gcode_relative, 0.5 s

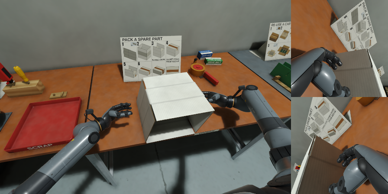R 541 -431 918, 4 100 1, 91 -3 -41, 60, tips 17 8 124, 27 85 124, 6 85 124, -16 85 121. L 553 -41 926, -4 -100 2, -91 4 42, 60, tips 17 -9 123, 27 -84 125, 6 -85 125, -16 -85 121. Base. Head -14 46. Camera 129 -21 1443, 68 -17 -72, -25 -97 0

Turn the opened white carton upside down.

T1 G91 G1 X2.3 Y19.3 Z0.0 A0.2 B0.0 C-0.1 S59.6
T2 G91 G1 X-1.3 Y-40.9 Z1.5 A0.0 B0.0 C0.0 S59.7
